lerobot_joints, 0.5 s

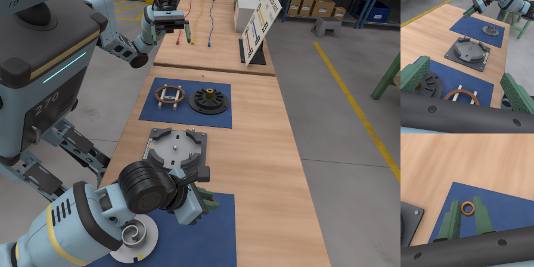R joints 90 44 -53 102 -116 61 8, 637 -171 87, 55 47 -69, 64 -77 0, 20. L joints 33 44 46 132 -63 92 -26, 354 327 232, 43 -83 -36, -90 -44 -4, 110. Torso joints 342. Camera 666 -481 606, -16 70 -70, 96 27 6
{"right_j1.pos": 89.8, "right_j2.pos": 44.5, "right_j3.pos": -53.3, "right_j4.pos": 102.2, "right_j5.pos": -116.0, "right_j6.pos": 60.7, "right_j7.pos": 8.2, "right_grip.pos": 18, "left_j1.pos": 33.1, "left_j2.pos": 43.8, "left_j3.pos": 46.3, "left_j4.pos": 132.3, "left_j5.pos": -63.4, "left_j6.pos": 92.3, "left_j7.pos": -25.7, "left_grip.pos": 100, "t1.pos": 342.3}

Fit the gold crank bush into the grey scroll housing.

{"right_j1.pos": 88.1, "right_j2.pos": 39.3, "right_j3.pos": -56.2, "right_j4.pos": 117.0, "right_j5.pos": -125.6, "right_j6.pos": 67.4, "right_j7.pos": 22.5, "right_grip.pos": 0, "left_j1.pos": 33.1, "left_j2.pos": 43.8, "left_j3.pos": 46.3, "left_j4.pos": 132.3, "left_j5.pos": -63.4, "left_j6.pos": 92.3, "left_j7.pos": -25.7, "left_grip.pos": 100, "t1.pos": 342.3}
